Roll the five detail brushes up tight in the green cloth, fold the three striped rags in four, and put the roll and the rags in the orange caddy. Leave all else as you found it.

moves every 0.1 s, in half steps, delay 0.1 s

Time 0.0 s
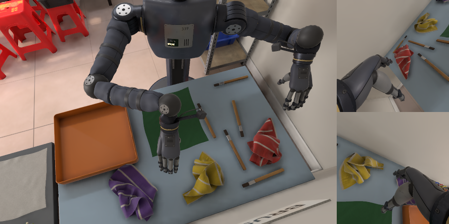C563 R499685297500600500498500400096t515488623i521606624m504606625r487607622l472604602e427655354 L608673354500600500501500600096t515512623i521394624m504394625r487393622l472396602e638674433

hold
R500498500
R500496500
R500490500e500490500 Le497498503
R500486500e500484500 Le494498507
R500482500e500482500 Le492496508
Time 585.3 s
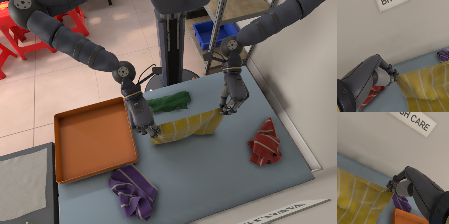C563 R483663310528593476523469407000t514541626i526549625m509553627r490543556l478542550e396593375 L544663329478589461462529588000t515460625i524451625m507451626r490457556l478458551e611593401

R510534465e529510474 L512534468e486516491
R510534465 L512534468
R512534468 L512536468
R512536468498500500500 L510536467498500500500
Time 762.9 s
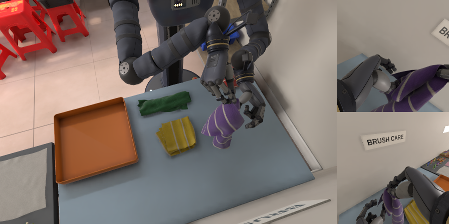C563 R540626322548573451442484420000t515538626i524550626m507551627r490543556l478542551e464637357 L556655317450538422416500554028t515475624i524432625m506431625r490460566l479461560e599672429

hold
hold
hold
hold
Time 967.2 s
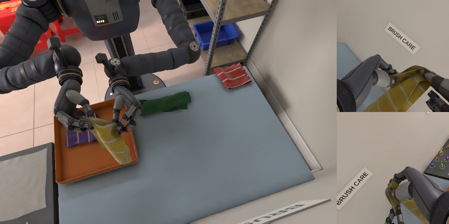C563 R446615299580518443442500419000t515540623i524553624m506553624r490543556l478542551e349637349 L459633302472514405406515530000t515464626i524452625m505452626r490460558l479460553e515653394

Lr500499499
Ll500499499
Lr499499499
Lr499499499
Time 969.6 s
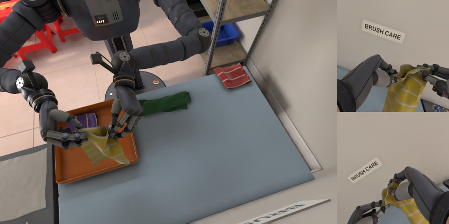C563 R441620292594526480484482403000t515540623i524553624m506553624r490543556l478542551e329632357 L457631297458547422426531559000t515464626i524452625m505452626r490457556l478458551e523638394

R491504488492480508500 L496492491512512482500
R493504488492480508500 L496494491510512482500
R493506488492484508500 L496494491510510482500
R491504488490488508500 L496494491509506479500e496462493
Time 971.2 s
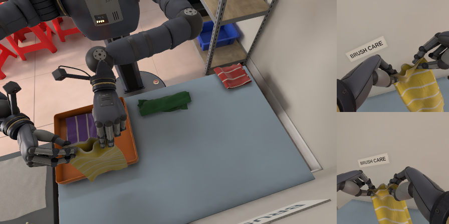C563 R433625283588546493518452414000t515540623i524553624m506553624r490543556l478542551e327608359 L454628290496581442462553576000t515464626i524452625m505452626r490457556l478458551e510613386

R488504491488498507500 L494496492505500477500
R488506491490500506500 L496496493505500479500
R490504491491500504500 L495496495502498482500
R489504493493500504500 L495498497501498486500
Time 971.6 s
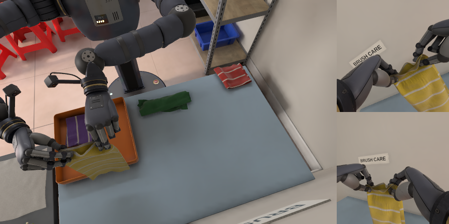C563 R430626281586551490522446419000t515540623i524553624m506553624r490543556l478542551e327606359 L453627288511583445471556578000t515464626i524452625m505452626r490457556l478458551e505610384

R491502496495498503500 L497498497502500490500
R495500497496498501500 L500498498502500492500
R499500498498500501500
hold
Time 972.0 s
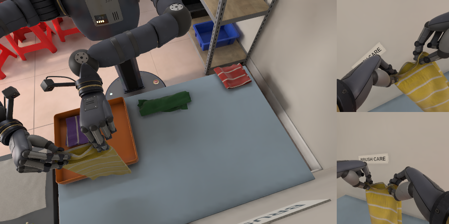C563 R429627280585552488524443422000t516540623i524553624m506552624r490543556l478542551e327606359 L452627287518582446475557578000t515464626i524452625m505453626r490457556l478458551e501608383

hold
hold
hold
hold
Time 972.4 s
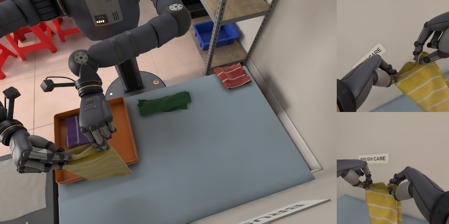C563 R429627279584552488524443422000t516540623i524553624m506552624r490543556l478542551e327606359 L452627287518582446476557578000t515464626i524452625m505453626r490457556l478458551e501608383

hold
hold
hold
hold
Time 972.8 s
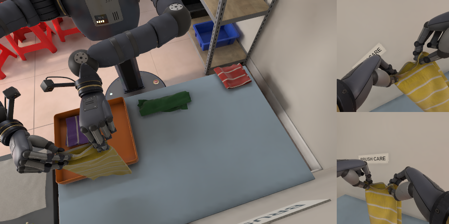C563 R429627279584552488524443422000t516540623i524553624m506552624r490543556l478542551e327606359 L452627287518582446476557578000t515464626i524452625m505453626r490457556l478458551e501608383

hold
hold
hold
hold
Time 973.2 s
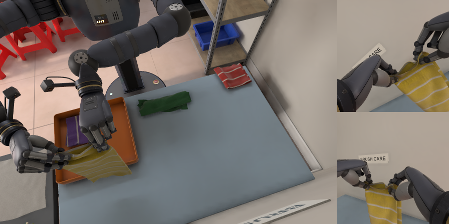C563 R429627279584552488524443422000t516540623i524553624m506552624r490543556l478542551e327606359 L452627287518582446476557578000t515464626i524452625m505453626r490457556l478458551e501608383

hold
hold
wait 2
R498502500 L502504500
R496508499 L502508500
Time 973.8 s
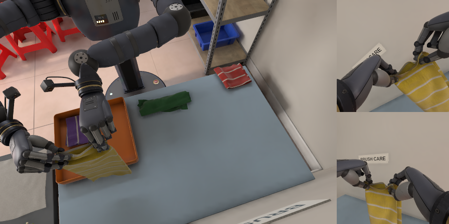C563 R429627279584552488524443422000t516540623i524553624m506552624r490543556l478542551e327606359 L452627287518582446476557578000t515464626i524452625m505453626r490457556l478458551e501608383

R496514499 L502512499
R497520497501502502500 L502518499502500500500
R497528497 L502524499
R497534497501502502500 L504528499502500500500e500506498
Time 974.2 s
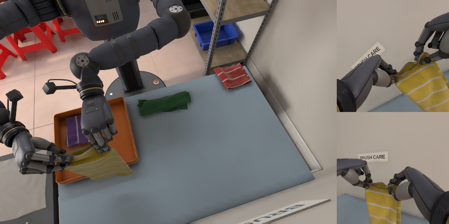C563 R428631279584553488524443421000t516540623i524553624m506552624r490543556l478542551e327608359 L452630287518582446476557579000t515464626i524452625m505453626r490457556l478458551e501610383

R495536497 L504530499504500501500
R492536498503500503500 L503530503
R491534504505500503500 L501530506504498501500
R491530510505502503500 L501526513506498501500
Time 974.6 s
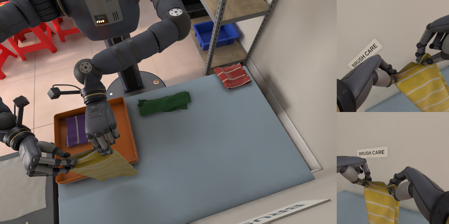C563 R428639279583555489525445420000t516540623i524553625m506552624r490543556l478542551e327612358 L452636287518583448476555580000t516464626i524452625m505453626r490457556l478458551e501612383

R490528518505502503500 L499524520508500502500
R489524522507502504500 L497522524508500502500
R486520525510500502500 L495520530510500502500
R487520530510500502500 L495518532510498502500
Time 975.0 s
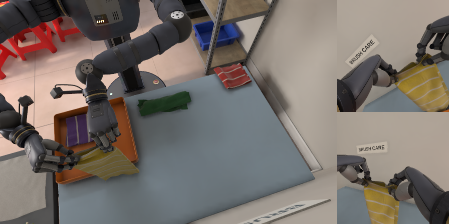C563 R426644283582557491526450417000t516540623i524553625m506552624r490543556l478542551e324614360 L451641291517586452475551583000t516464626i524451625m505453626r490457556l478458551e502614383

R487518532509500504500 L494518534509498504500
R487520532509500504500 L494518534509500504500e508498502
R487518532507502504500 L494516534510500502500
R487518532509502504500 L494514534510500502500
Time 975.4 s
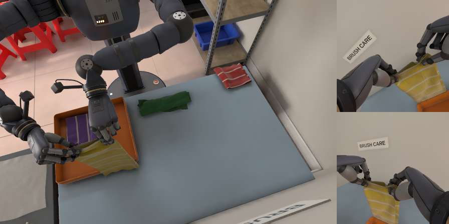C563 R424648290581559495527456415000t516540623i524553625m506552624r490543556l478542551e320613363 L448645298515590458474544586000t516464626i524451625m505453626r490457556l478458551e504615383

R484514533510500502500 L492514535510500502500
R486512534508500502500 L492514535508498502500
R486514534507500504500 L494512536508498502500
R486512534507500504500 L493512537510500502500
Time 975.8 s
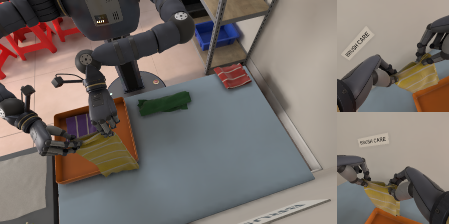C563 R422651298580560498527461412000t516540623i524553625m506552624r490543556l478542551e316614366 L446648306513592463473539588000t516464626i524451625m505453626r490457556l478458551e505616383

R486512534508500502500 L493512537510500502500
R486514534510500502500 L494512536508500502500
R486512534509502504500 L492512535507500504500e504502501
R486512534507502504500 L494512536509498504500e502500500
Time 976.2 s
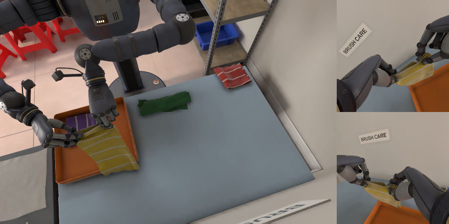C563 R419654305579562502528467410000t516540623i524553625m506552624r490543556l478542551e312613370 L444651313512594469473533590000t516464626i524451625m505453626r490457556l478458551e506617384

R486514534507500504500 L494512536510498502500e502502500
R486514534508500502500 L491514537508500502500e502506500
R486514534508500502500 L492514535508500502500e505504503
R488518534507500504500 L494516536508500502500
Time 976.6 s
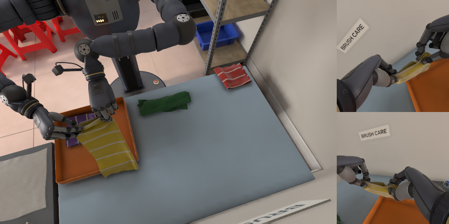C563 R417657312578563505528472408000t516540623i524553625m506552624r490543556l478542551e309613374 L441654321509596474472527592000t516464626i524451625m505453626r490457556l478458551e506617384

R488516532507500504500 L494514536508500502500
R488516532507500504500 L494514536508498502500
R487516532507500504500 L494516534508500502500
R487518530508502502500 L492516533508500502500
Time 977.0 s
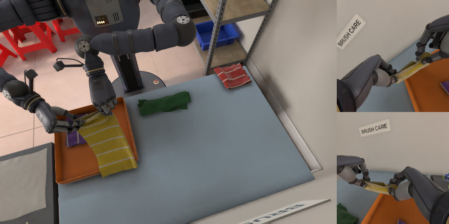C563 R415660320576564509529478407000t516540623i524553625m506552624r490543556l478542551e306613378 L439657328508597479471522593000t516464626i524451625m505453626r490457556l478458551e506619384

R490516526506502501500 L496514528
R491512521506500501500 L497512524506500501500
R493508515 L498508518
R496506509501500502500 L501506513
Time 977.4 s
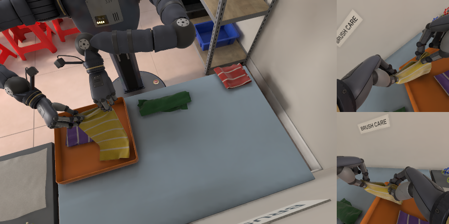C563 R413662325576564511529482406000t516540623i524553625m506552624r490543556l478542551e303615381 L437660334507598483471518594000t516464626i524451625m505453625r490457556l478458551e506621383

Re498508501
hold
hold
R498502500
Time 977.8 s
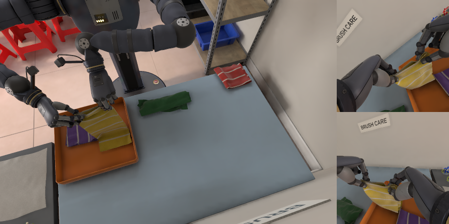C563 R413663326575565511529482406000t516540623i524553625m506552624r490543556l478542551e303615382 L437660335507598483471518594000t516464626i524451625m505453625r490457556l478458551e506621383

hold
hold
hold
hold
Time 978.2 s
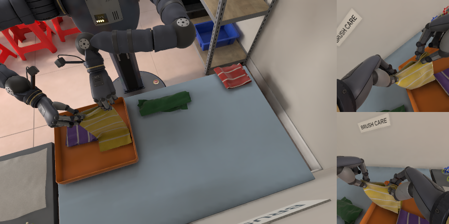C563 R413663326575565511529482406000t516540623i524553625m506552624r490543556l478542551e303616382 L437660335507598483471518594000t516464626i524451625m505453625r490457556l478458551e506621383

hold
hold
hold
hold
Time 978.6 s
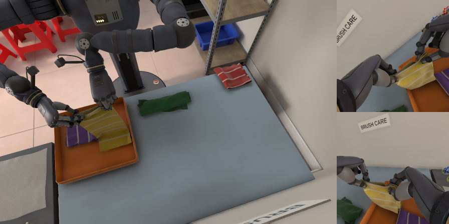C563 R413663326575565511529482406000t516540623i524553625m506552624r490543556l478542551e303616382 L437660335507598483471518594000t516464626i524451625m505453625r490457556l478458551e506621383

hold
hold
hold
hold
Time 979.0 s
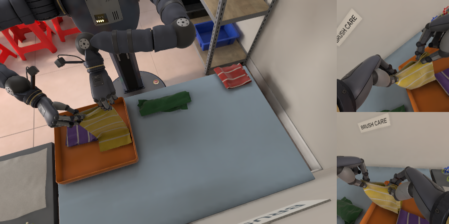C563 R413663326575565511529482406000t516540623i524553625m506552624r490543556l478542551e303616382 L437660335507598483471518594000t516464626i524451625m505453625r490457556l478458551e506621383

hold
hold
hold
hold
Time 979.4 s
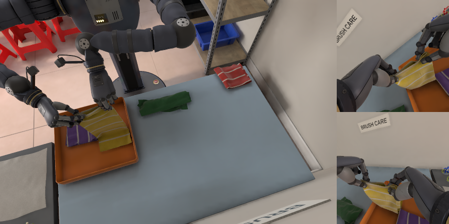C563 R413663326575565511529482406000t516540623i524553625m506552624r490543556l478542551e303616382 L437660335507598483471518594000t516464626i524451625m505453625r490457556l478458551e506621383

Re497510503
Re495520505
Re492524506
hold
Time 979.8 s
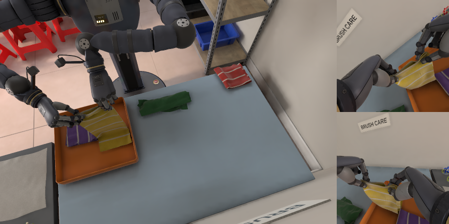C563 R413663326575565511529482406000t516540623i524553625m506552624r490543556l478542551e302618382 L437660335507598483471518594000t516464626i524451625m505453625r490457556l478458551e506621383

hold
hold
hold
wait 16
R498502501 L503502505
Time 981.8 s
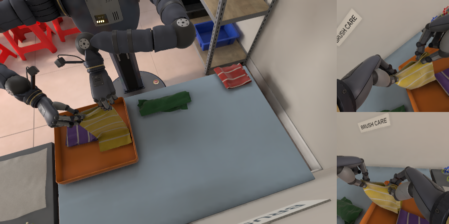C563 R413663326575565511529482406000t516540623i524553625m506552624r490543556l478542551e302620383 L437660335507598483471518594000t516464626i524451625m505453625r490457556l478458551e506621383

R497506505502500500500 L503504507502498499500
R495508511504500499500 L501508513504498499500
R494512515 L500512516506500499500
R496518519504500499500 L501518523506500499500
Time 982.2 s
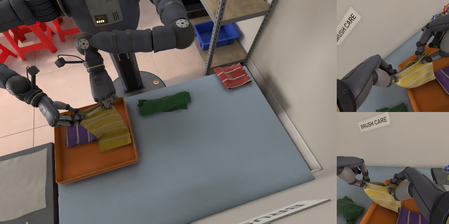C563 R412664328576564513530484406000t516540623i524553625m506552624r490543556l478542551e301620383 L437661336507599485471516594000t516464626i524451625m505453625r490457556l478458551e506622383

R495520523506500499500 L500520527506500499500
R494520527508500500500 L500522529506500499500
R493522529508500500500 L497522530508500500500e502494500
R493524529506500499500e494506509 L497524530508498500500e500482500
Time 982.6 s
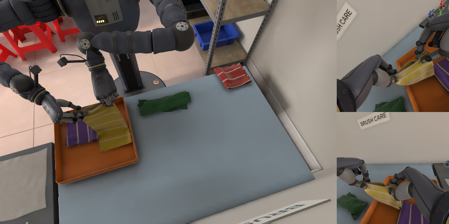C563 R412668333576563516530488405000t516540623i524553625m506552624r490543556l478542551e300621386 L436666342507599490471512595000t516464626i524451625m505453625r490457556l478458551e505624383

R492522527506502499500e493504515 L497522530506498499500e498492501
R492520527508502500500e493506515 L497522530508500500500e500504500
R493522529508500502500 L497524530508500500500
R493522529506500501500 L497522530508500502500
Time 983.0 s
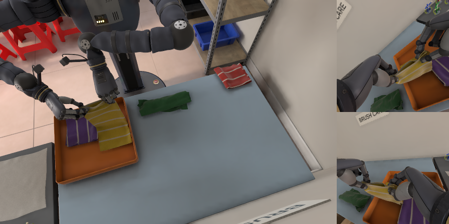C563 R410673339577561519529493405000t516540623i524553625m506552624r490543556l478542551e299623388 L435671348507600495470507595000t516464626i524451625m505453625r490457556l478458551e505623383

R491522529506500501500 L497522530508500502500e500500500
R492520527508500502500 L498522528508500502500e498484500
R493520523507500504500 L496522526506500501500e498492500
R494522515505500503500 L500522516506500501500e504506501
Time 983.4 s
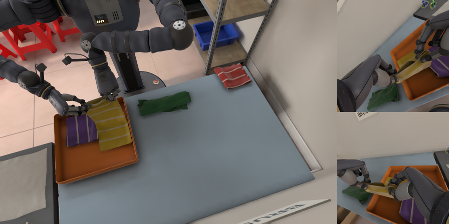C563 R409677345576561522530498405000t516540623i524553625m506552624r490543556l478542551e297623391 L434675354506600499470502595000t516464626i524451625m505453625r490457556l478458551e504623383

R498524508505500503500 L503522507508500502500
R501524496508500502500 L507522496508500502500
R506522485506500501500 L509520486508500502500
R507518477505502503500 L514520476506500501500
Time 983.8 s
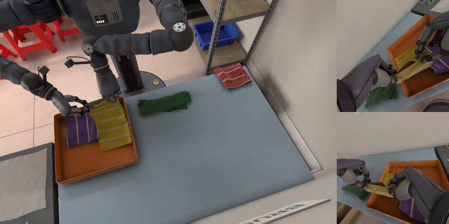C563 R409682346575561525530502405000t516540623i524553625m506552624r490543556l478542551e298624390 L434680354505600504470497595000t516464626i524451625m505453625r490457556l478458551e505625383

R508516473505502503500 L515518471506500501500
R509516471505500503500 L513516468506500501500
R507516469506500501500 L513514468505500503500
R507514469506500501500 L513516468505500503500
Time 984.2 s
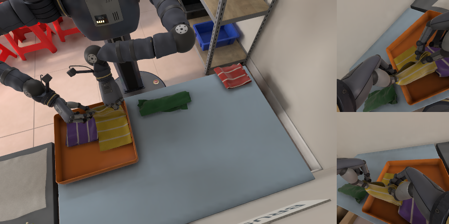C563 R411686341574561527530506405000t516540623i524553625m506552624r490543556l478542551e301624384 L436683348503600508470493595000t516464626i524451625m505453625r490457556l478458551e506627384

R509514469505500503500 L513516468506500501500
R509516469505500503500 L513518470506500501500
R509518471506500501500 L513520470506500501500
R508518473506502501500 L513522472506500501500
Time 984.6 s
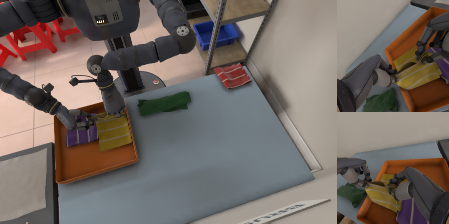C563 R413689335573561530530511405000t516540623i524553625m506552624r490543556l478542551e307621376 L438687341502599513471488595000t516464626i524451625m505453625r490457556l478458551e507629384

R506520473507502504500 L512522474505500503500
R505520477507500504500 L512520476505500503500
R505514477503500503500e543466465 L511518478506500501500
R504514482e523490481 L508514483504500501500
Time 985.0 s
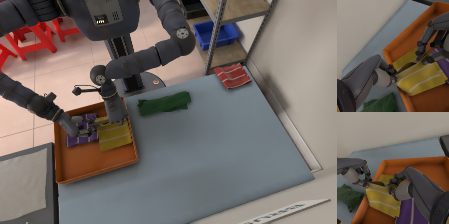C563 R415693329572561533530516406000t516540623i524553625m506552624r490543556l478542551e316613366 L440691336501599517471484594000t516464626i524451625m505453625r490457556l478458551e507631384

R498510489504502501500e515498489 L504510491
R497506493e508498494 L503506495
Re502500499 L504504499502498500500
R499502498500500502500
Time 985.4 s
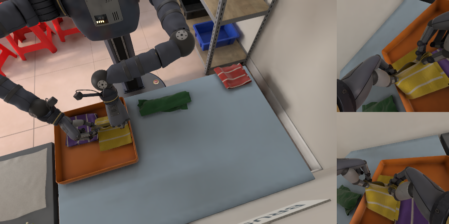C563 R416695327572560533529517406000t516540623i524553625m506552624r490543556l478542551e320611363 L441693333500598518471482594000t516464626i524451625m505453625r490457556l478458551e506633384

R498502500 L502502500500500500500
hold
hold
hold
R499502498 L504502499
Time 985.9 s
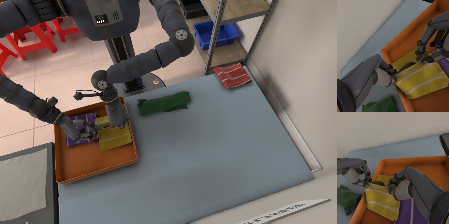C563 R416695327572561533529517406000t516540623i524553625m506552624r490543556l478542551e320611363 L441693333500598519471482594000t516464626i524451625m505453625r490457556l478458551e506633384

R501506496 L505504497
R502510492502500500500 L506510491502500500500
R503512488 L507514487
R504514484504500501500 L508516483502500500500
